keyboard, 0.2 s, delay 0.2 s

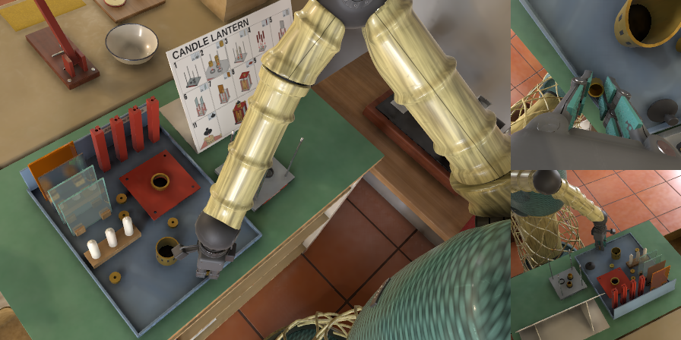R 61 1019 342, 0 100 0, 8 0 100, 23. Base. Camera 1056, 14 85 51, 99 -17 0

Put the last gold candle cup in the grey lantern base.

> r9 s1 x6
